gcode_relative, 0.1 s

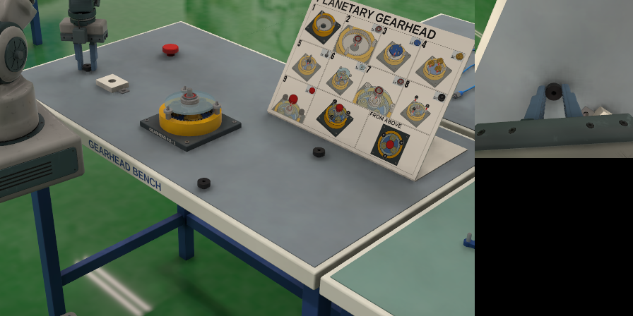R 432 375 17, 0 0 -100, 73 -69 0, 24. Base. Camera -394 -1373 843, 52 69 -50, 80 -60 1

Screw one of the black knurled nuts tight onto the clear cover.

G91 G1 X2.0 Y-6.6 Z6.0 A-0.1 B0.0 C1.0 S0.0
